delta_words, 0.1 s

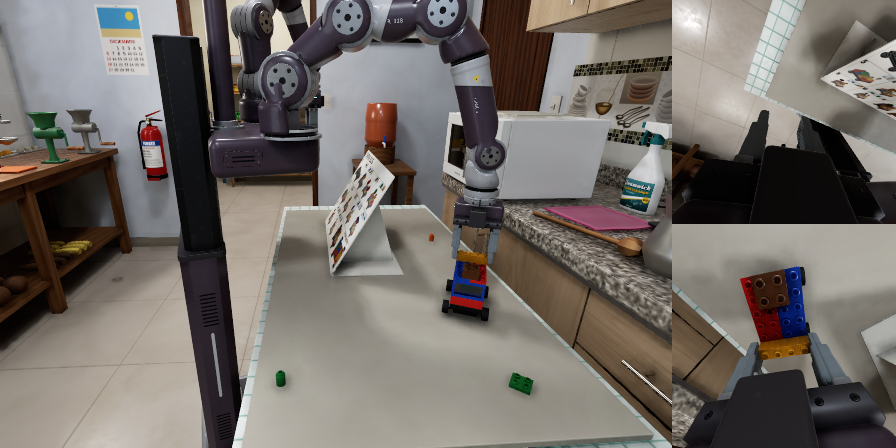R 307 335 726, 1 100 0, -93 1 36, 63. L -90 124 1363, 0 100 0, 33 0 -94, 40. Base. Camera 1262, 0 34 94, 100 -1 0

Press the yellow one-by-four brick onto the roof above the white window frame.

R left 2 down 10 tipaway 0 close 9 L right 1 tipaway 0 B500500500
